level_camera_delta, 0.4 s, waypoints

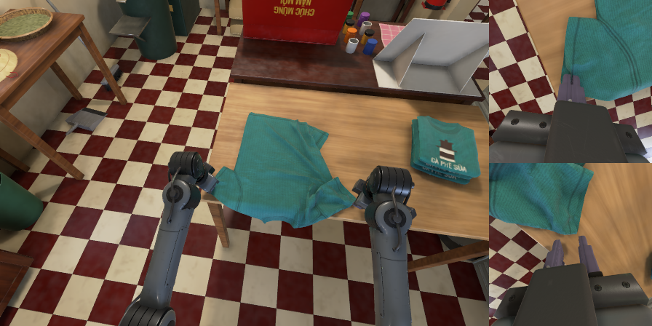R 361 672 287, 15 97 21, 55 -26 80, 28. L -116 707 354, 16 97 21, 80 0 -60, 2. Base. Head 8 58. Camera 1506, 0 85 53, 100 0 0

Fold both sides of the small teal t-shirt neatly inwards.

R497479505507515509505 L500500500500500500498 E499500
